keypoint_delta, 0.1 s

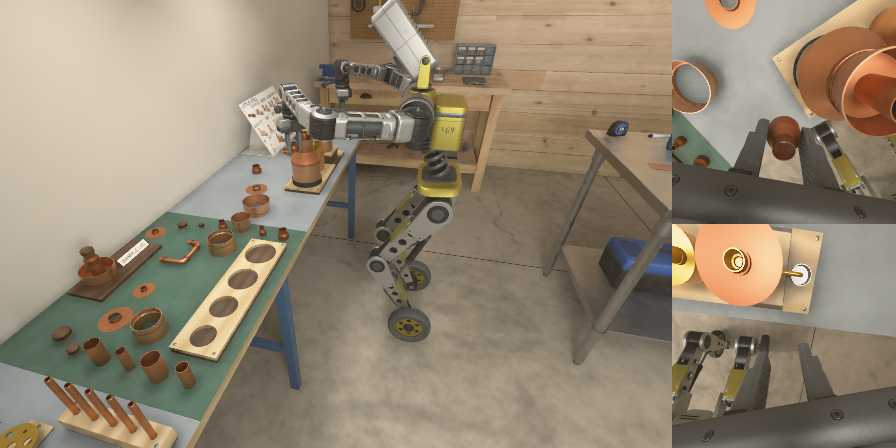R 21 488 1646, 0 100 0, -10 0 100, 31. L -175 507 1270, 0 100 0, 86 0 50, 32. Base. Camera 720, -1 57 82, 100 2 0

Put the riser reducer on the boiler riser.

R500500500 L510458525487500493513500508 B500500500
